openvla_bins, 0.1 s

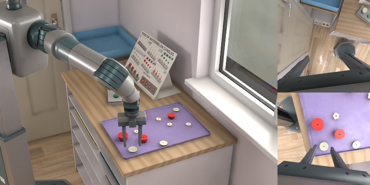R -30 243 1953, 1 86 50, 100 -6 8, 59. L -735 -513 2503, 1 87 50, 73 34 -60, 128. Base. Camera 1238, -1 -86 -50

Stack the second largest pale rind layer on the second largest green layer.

128 133 131 128 128 128 118 128 128 128 128 128 128 255 128 128 128
